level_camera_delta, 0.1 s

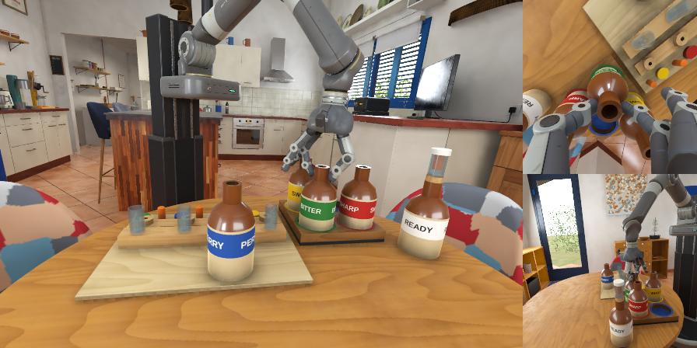R 172 161 657, -5 100 3, -84 -5 54, 36, tips 0 -32 175, 30 94 176, 0 28 177, -30 106 172. Camera 348, 1 26 97, 100 -5 0

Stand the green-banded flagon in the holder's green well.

R498501502500500500514t500491500i500514493m500509501r500506496
